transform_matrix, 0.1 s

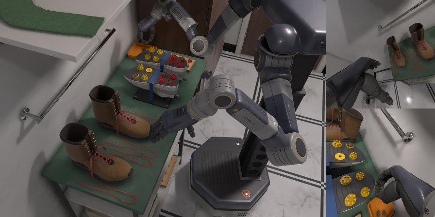R 543 -307 207, -1 0 -100, 94 34 0, 16, tips 14 30 124, 24 62 125, 6 62 125, -10 43 56, -21 42 51. L 403 441 411, 0 0 -100, -100 0 0, 96, tips 15 12 123, 21 -106 124, 4 -106 125, -13 -107 122, -28 -104 102. Base. Camera 426 972 1144, 1 -65 -76, -100 -3 1
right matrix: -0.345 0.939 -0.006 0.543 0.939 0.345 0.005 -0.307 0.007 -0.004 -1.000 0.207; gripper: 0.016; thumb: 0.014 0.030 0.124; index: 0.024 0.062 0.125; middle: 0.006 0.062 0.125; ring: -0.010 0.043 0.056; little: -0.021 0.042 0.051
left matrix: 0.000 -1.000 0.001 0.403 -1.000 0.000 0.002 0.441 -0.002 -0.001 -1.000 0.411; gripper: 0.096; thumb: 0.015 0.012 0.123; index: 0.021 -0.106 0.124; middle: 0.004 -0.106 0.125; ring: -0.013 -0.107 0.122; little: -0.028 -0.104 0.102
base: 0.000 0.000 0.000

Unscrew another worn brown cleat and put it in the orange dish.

right matrix: -0.274 0.962 0.001 0.550 0.962 0.274 -0.001 -0.364 -0.001 0.000 -1.000 0.203; gripper: 0.002; thumb: 0.016 0.039 0.121; index: 0.023 0.056 0.123; middle: 0.006 0.057 0.124; little: -0.021 0.041 0.051
left matrix: 0.000 -1.000 0.001 0.403 -1.000 0.000 0.002 0.441 -0.002 -0.001 -1.000 0.410
